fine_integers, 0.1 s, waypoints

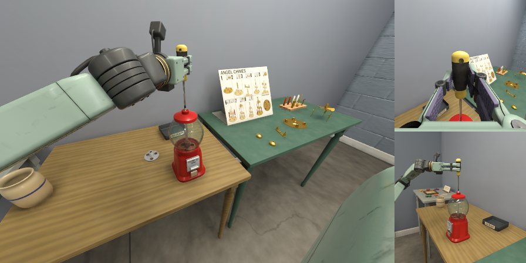R 631 -259 474, 66 -75 -1, -75 -66 -2, 30. Base. Camera 229 -49 522, 70 -46 -55, -55 -83 0
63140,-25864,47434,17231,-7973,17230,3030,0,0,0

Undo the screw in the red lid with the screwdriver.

63193,-25831,48006,17735,-7733,17334,1852,34,-29,4
